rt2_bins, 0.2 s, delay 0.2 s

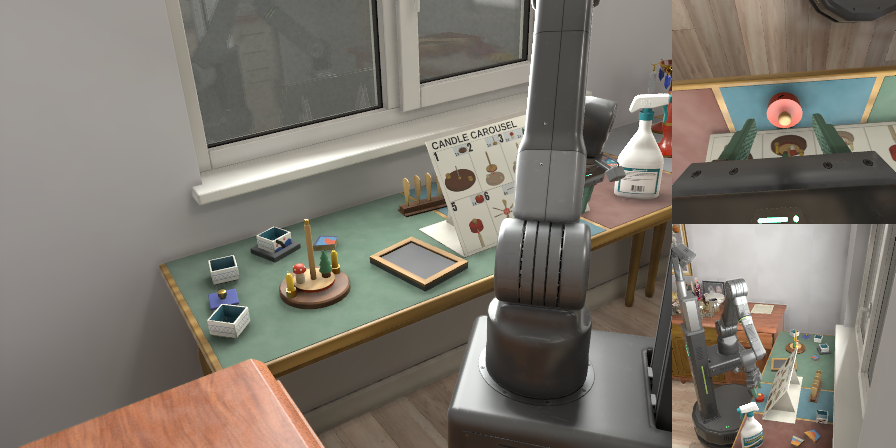R 33 -514 61, 16 -13 -98, 65 76 1, 71. Base. Camera 30 753 645, 36 -83 -43, -93 -36 -9

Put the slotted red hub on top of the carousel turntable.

0 129 128 124 128 128 128 89 128 128 128
